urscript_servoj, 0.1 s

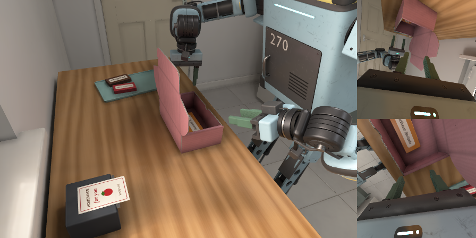R joints 82 40 -73 116 75 -96 -6, 409 -154 982, 4 4 -100, 98 -19 4, 67. L joints 17 36 6 127 91 -72 140, 396 198 1058, 35 -86 -36, 93 37 2, 39. Torso joints 494. Base. Camera 727 626 1434, -28 -75 -60, -94 35 1
servoj([1.4336, 0.6993, -1.2784, 2.0307, 1.3090, -1.6823, -0.1101]) # right
rq_move(100) # right
servoj([0.2934, 0.6351, 0.1019, 2.2186, 1.5933, -1.2589, 2.4506]) # left
rq_move(165) # left
set_torso([0.494])
set_base([0.000, 0.000, 0.0000])

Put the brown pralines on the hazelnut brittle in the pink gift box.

servoj([1.3912, 0.8869, -1.2309, 2.1040, 1.3181, -1.6235, -0.1001]) # right
rq_move(90) # right
servoj([0.2948, 0.6364, 0.0998, 2.2182, 1.5915, -1.2601, 2.4538]) # left
